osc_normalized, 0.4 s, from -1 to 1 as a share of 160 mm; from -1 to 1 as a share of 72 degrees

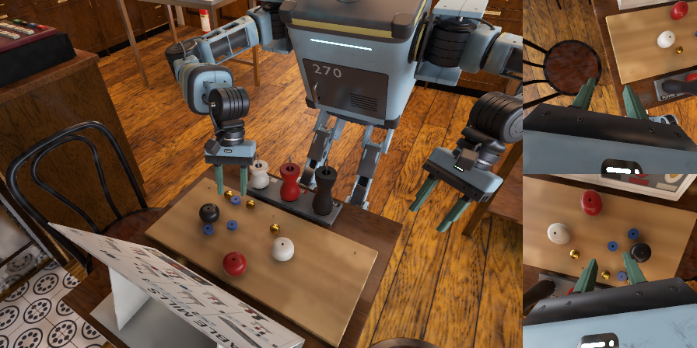R 590 -80 887, 31 14 -94, 43 -91 0, 46. L 503 337 946, 43 -21 -88, -43 -90 0, 50. Base. Camera 1007 301 1430, -61 -43 -66, -54 84 -5

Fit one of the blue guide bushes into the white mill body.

[0.364, -0.210, -0.340, 0.000, 0.000, 0.054, 0.17, 0.000, 0.000, 0.000, 0.000, 0.000, 0.000, 0.09, 0.000, 0.000, 0.000]
